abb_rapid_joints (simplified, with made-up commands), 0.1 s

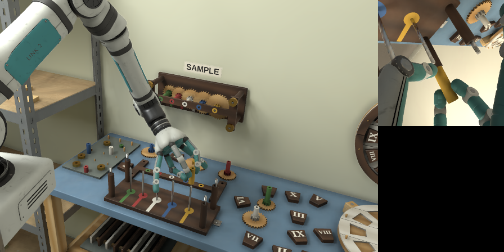R joints 25 45 104 -59 63 145, 408 -378 140, -48 -62 -62, -36 -50 79, 29, tips 0 -22 145, 101 -33 138, 14 17 146, -15 18 146, -102 -33 138. Torso joints 778. Base. Camera -422 -462 688, 90 10 -43, 14 -99 6
MoveAbsJ [25.5,45.4,104.0,-59.1,63.4,145.1], v10, fine, tool0;
g_MoveTo 28.8;
Set_thumb [0.0,-21.9,145.2];
Set_index [101.1,-33.1,138.0];
Set_middle [14.1,17.1,145.8];
Set_ring [-14.7,18.1,145.7];
Set_little [-101.6,-32.9,137.9];
Set_torso [777.9];
Set_base [0.0,0.0,0.0];

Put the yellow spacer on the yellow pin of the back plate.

MoveAbsJ [25.5,46.1,103.9,-59.4,63.1,145.6], v30, fine, tool0;
g_MoveTo 26.7;
Set_thumb [0.0,-22.0,145.6];
Set_index [101.1,-33.2,137.9];
Set_middle [11.7,16.2,145.2];
Set_ring [-12.8,17.6,145.1];
Set_little [-102.1,-32.8,137.9];
Set_base [0.0,0.2,0.0];
